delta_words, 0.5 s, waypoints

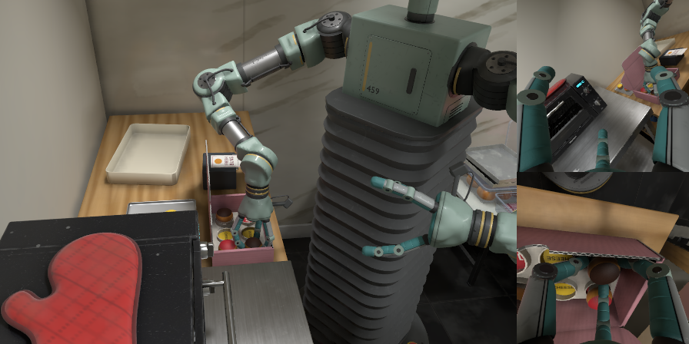R 8 832 913, -4 99 -15, -24 -16 -96, 49, tips 0 -32 146, 28 17 147, -27 17 147. L 226 482 630, -90 7 42, 43 4 90, 142, tips 0 82 147, 71 -41 147, -71 -41 147. Base. Camera 870, 1 55 84, 100 -3 0

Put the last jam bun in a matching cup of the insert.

R up 25 open 4t500498500i501500500m498501500 L right 0 tipaway 0 B500500500
